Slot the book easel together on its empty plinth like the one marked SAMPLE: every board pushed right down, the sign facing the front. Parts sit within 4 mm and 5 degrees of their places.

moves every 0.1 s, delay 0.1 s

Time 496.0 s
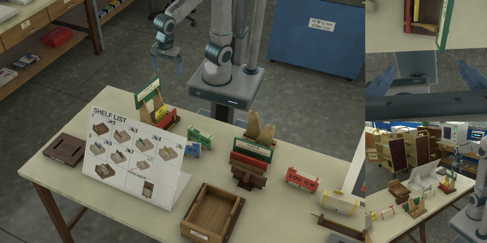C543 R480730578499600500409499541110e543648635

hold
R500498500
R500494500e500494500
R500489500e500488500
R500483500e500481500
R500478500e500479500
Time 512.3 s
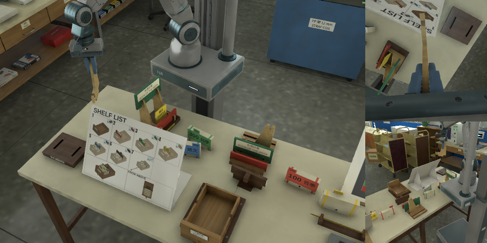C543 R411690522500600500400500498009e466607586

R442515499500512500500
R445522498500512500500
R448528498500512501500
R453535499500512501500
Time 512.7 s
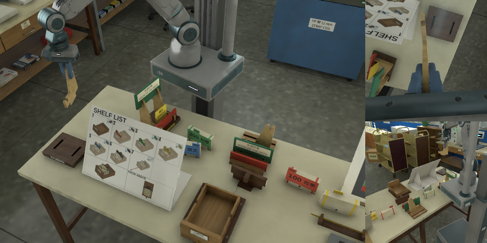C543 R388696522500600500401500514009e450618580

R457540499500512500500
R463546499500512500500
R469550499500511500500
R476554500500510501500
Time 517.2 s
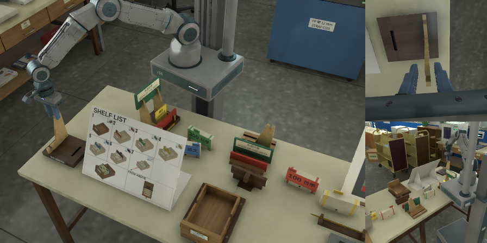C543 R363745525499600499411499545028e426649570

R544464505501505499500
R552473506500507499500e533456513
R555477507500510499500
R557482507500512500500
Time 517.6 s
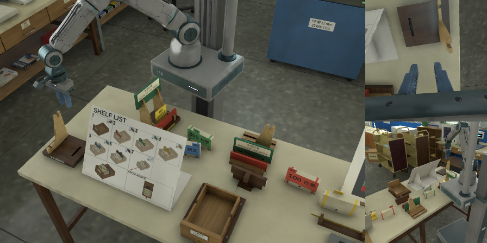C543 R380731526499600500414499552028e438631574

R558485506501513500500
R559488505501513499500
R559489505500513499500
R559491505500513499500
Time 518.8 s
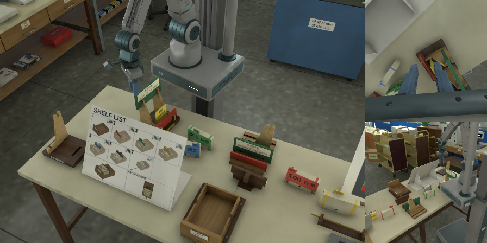C543 R452721530499600500455500589028e483603585

R560497498500514500500
R560498497500514500500
R560498496500514499500
R560499495500513499500
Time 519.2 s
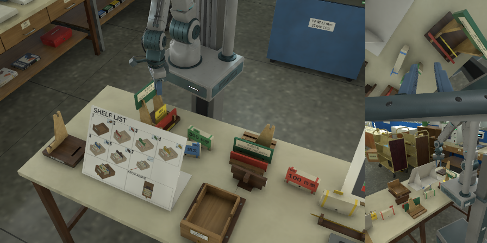C543 R476720529499600500472500596028e493600589

R559499494501513499500
R560499493501514499500
R560500492500514499500
R560501492500514500500
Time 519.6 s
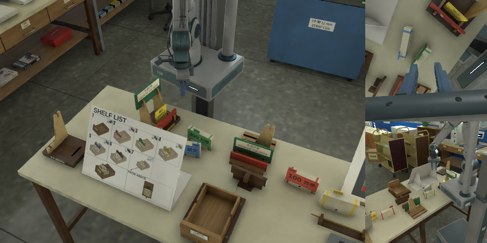C543 R500719526500600500491500600028e498600589

R559501491500513500500
R559501489500514499500
R559502489500514499500
R559503489500514499500e510508472
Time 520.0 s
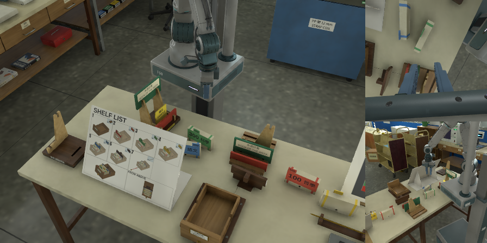C543 R524720522500600500509500600028e501601583

R559505488500513500500e513510470
R558506487500514500500e517513469
R558507487500513500500
R558508487500513500500
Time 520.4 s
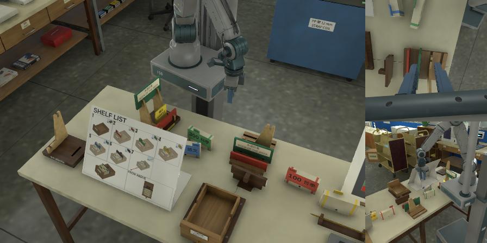C543 R547722516499600500528500596028e507606571

R557511486500511500500
R556515486500510499500
R553520487499507499500e542521480
R544527489499505500500e547522488
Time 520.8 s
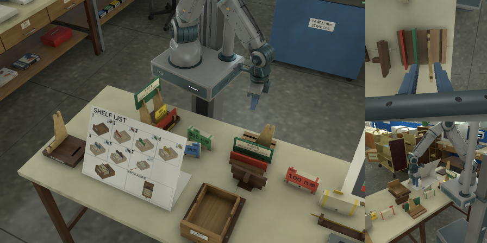C543 R570727510500600500542500591028e519613559

R533532492e546522493
R518531495e534518496
R505524498e522511499
R499513500
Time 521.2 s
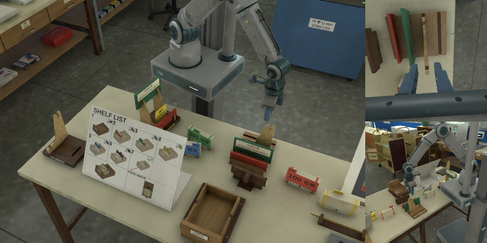C543 R582738507499600500544501590028e536622555

hold
hold
hold
hold
R500508500500501500500e507503500
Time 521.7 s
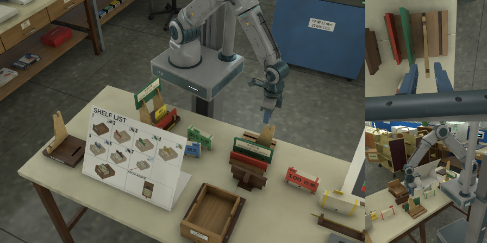C543 R582740507500600499544501590028e538623555

R500517500e513508499
R500530500e518514496
R500538500e521519493
R499542500499500500500
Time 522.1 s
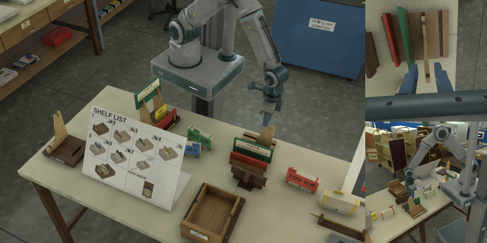C543 R582747507500600500545501589028e542626554

R500540500
R499531500
R499522500
R500511500
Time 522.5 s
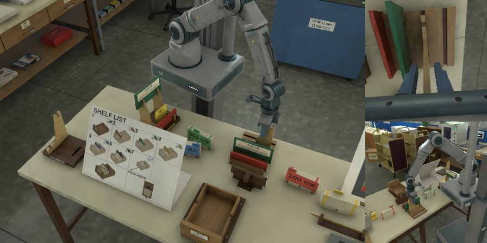C543 R582762507499600499545501589028e549635549

R500504500
hold
R499499500500500500472
hold
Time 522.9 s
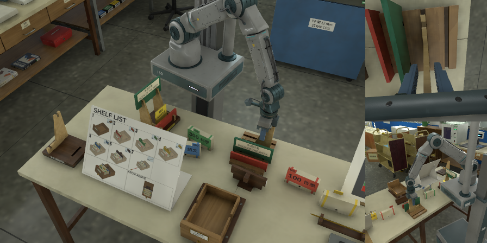C543 R582765507500600499545501589028e550636548

hold
R500500500
hold
hold
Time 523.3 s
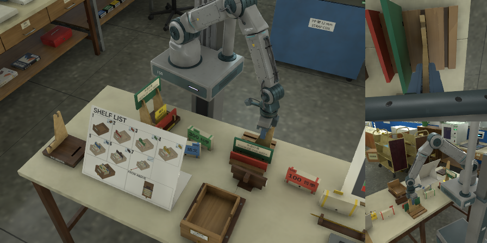C543 R582765507500600499545501589009e550636548

hold
R500491500
R500479500
R497464500
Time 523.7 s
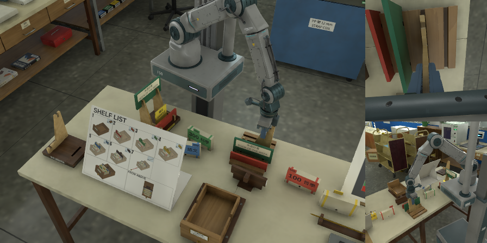C543 R582763507500600499545501589009e550636549

R492454501500499500500
R483449501500497500500
R473449501500495500500
R463453500500492500500
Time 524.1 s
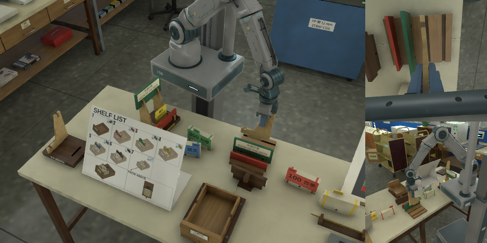C543 R577745507500600499543501590009e543625555

R457457500501490501500
R453462501501488501500
R451466501500487500500
R448470501500486500500
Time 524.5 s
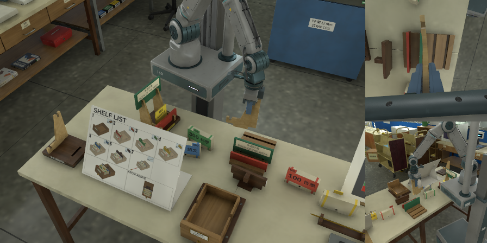C543 R560728508500600499529501596009e528613563

R447472500500486500500
R446474500500487500500
R445476500500487500500
R443478501500486501500
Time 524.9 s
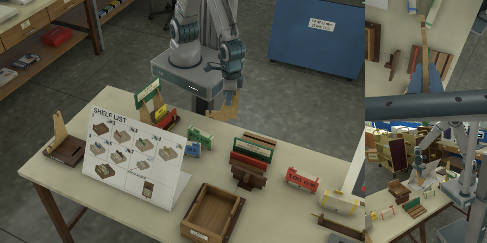C543 R539717508500600499511501599009e515606572

R443479500500486501500
R443480501500486500500
R443481500500486500500
R442482501501486500500
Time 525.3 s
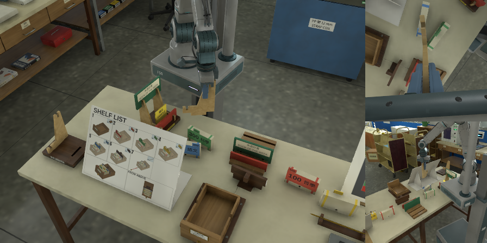C543 R516709509501600499491501600009e506602581

R442483500501486501500
R442484500500487501500
R442485500500486500500
R441486501500486500500
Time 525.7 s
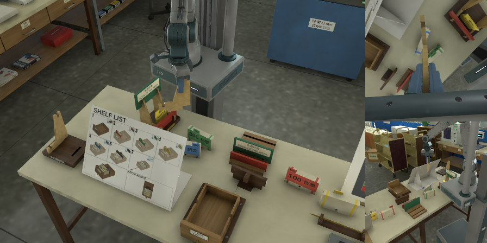C543 R493703510500600499473501596009e501601585

R441486501500486500500
R441487501500486501500
R441488500500486501500
R440489500500486500500
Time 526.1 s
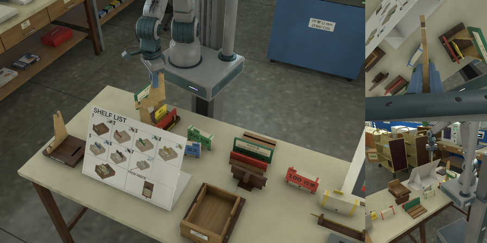C543 R469697511500600500454500589009e496601585

R440490500500487500500
R440491501500487500500
R441492501500486501500
R440493500499486501500e482509481
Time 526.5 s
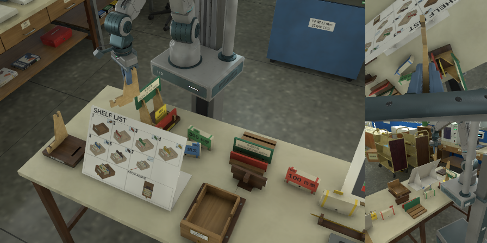C543 R445693511501600500439500579009e490603580

R440495501499486500500
R439498501500486500500
R439500501500486500500
R439504501500486501500
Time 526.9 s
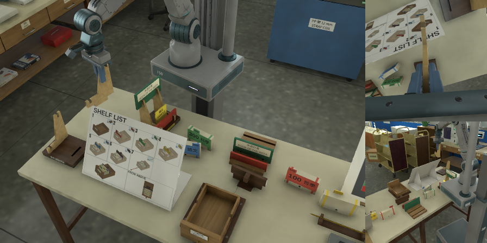C543 R421691512501600500425501566009e481607572

R441508501499487501500
R442514501499488501500
R445521501500490500500
R452533501500492500500
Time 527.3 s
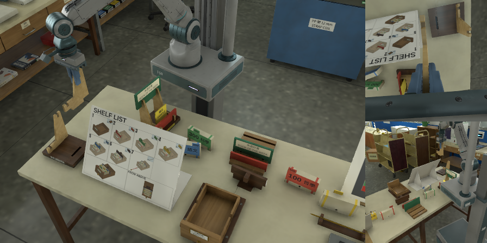C543 R397695513500600500414500551009e467615565

R462543500500494501500
R476551500499496501500
R489556500
R497559501
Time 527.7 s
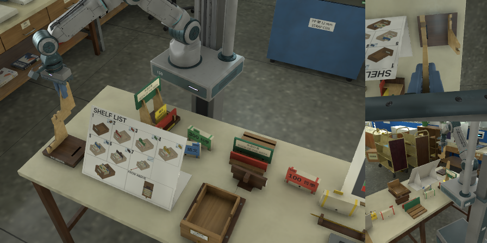C543 R383713513500600500410500544009e453626559

R501560501
R501560501
R501558500
R501549500
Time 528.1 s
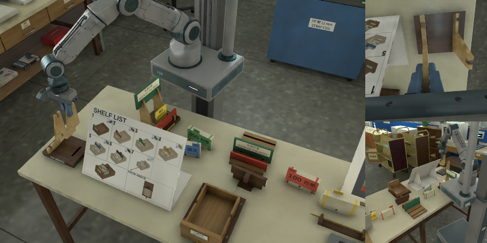C543 R383737513500600500410500544009e447634555

R501539500
R501533501
R500530501
R500520500
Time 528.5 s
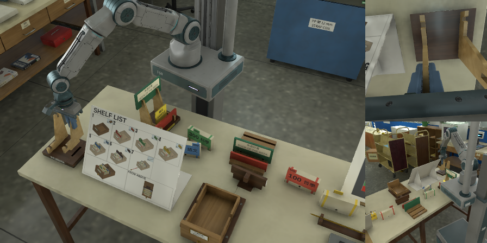C543 R383753513500600500410500544009e443642551

hold
hold
hold
hold
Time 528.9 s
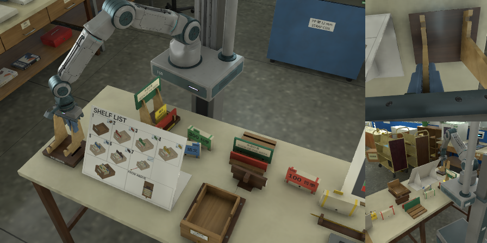C543 R383757513500600500410500544009e441645550

R500504499
R500507498501501501500
R500510498
R500510499
R500510501
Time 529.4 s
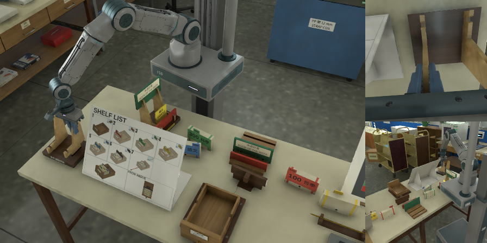C543 R383759512499600501411499545009e441647549

R500510501
R500510501
R500509500e499507495
R500506500e500505496
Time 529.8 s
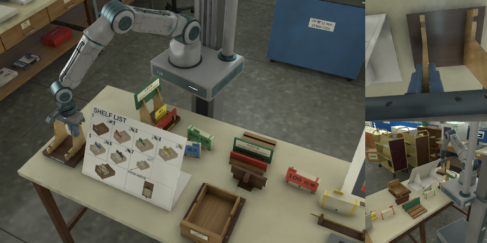C543 R383763512499600500411499545009e440649548

Re501502498
hold
hold
R500503501500500500519
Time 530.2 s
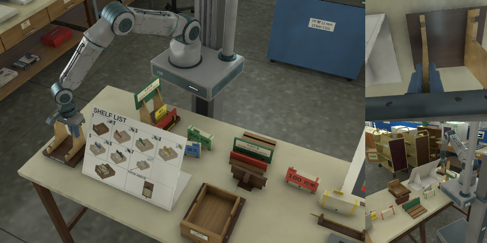C543 R383764512499600501411499545009e440650548

hold
R500502500
hold
hold
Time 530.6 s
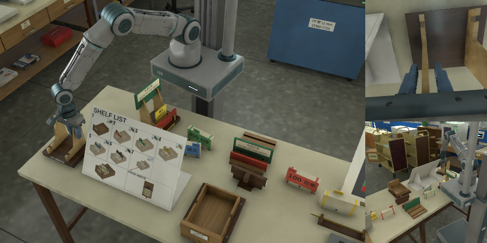C543 R383765512499600501411499545028e440650548

hold
hold
R500490500
R500479500
R499464500
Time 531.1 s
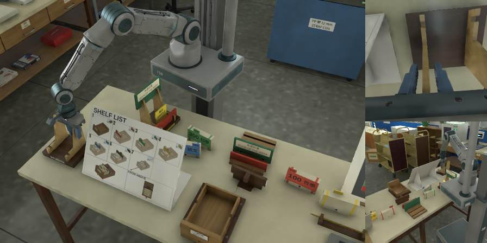C543 R383764512499600501411499545028e441650548

R500455500
R501446500500499500500
R503443500500498500500
R508441499500496500500
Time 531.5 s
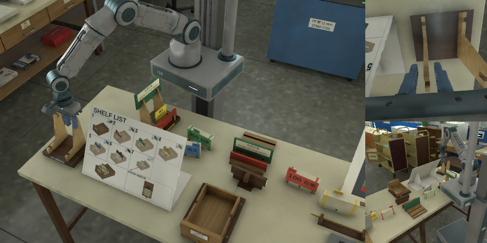C543 R383747512499600500410499545028e445640551

R515443498500493499500
R526447497500490499500
R535453496500488500500
R544462494500487500500
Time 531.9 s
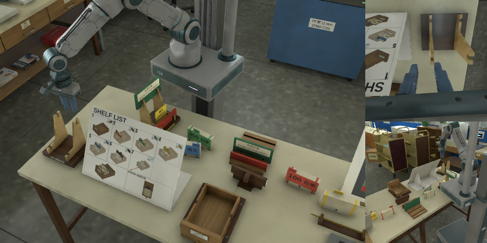C543 R389724512499600500407499537028e453628557

R551471494500486500500
R555482494501485500500
R558489494501485500500
R560497493500485499500
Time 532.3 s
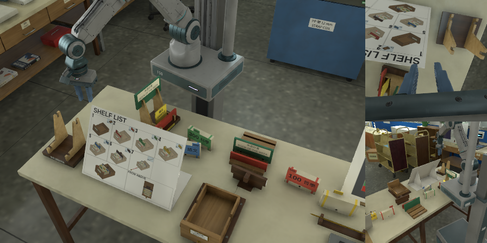C543 R408712509499600500402499518028e466616564

R559502494500485499500e528486508
R559506494500485499500
R559509493500485500500
R559511493500485500500
